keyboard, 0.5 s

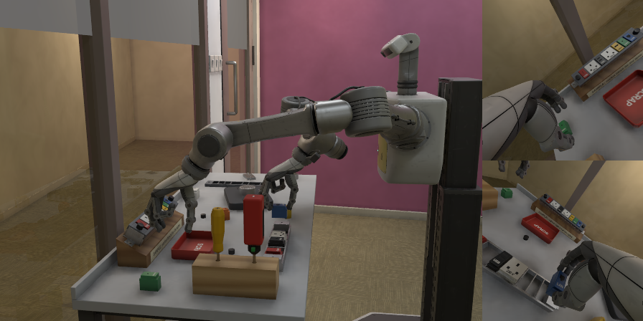R 107 429 1368, 0 100 0, -99 0 16, 40, tips 14 22 134, 26 78 136, 7 79 135, -11 47 60. L -163 384 1079, 1 100 1, 97 -1 -24, 54, tips 13 -16 134, 26 -86 135, 7 -86 136, -11 -44 71. Base. Camera 1325, 0 21 98, 100 2 0

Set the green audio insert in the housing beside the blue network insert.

R> x15 thumb 1 4 0 index 0 -1 0 middle 0 -2 -1 L> a51 f56 s39 q2
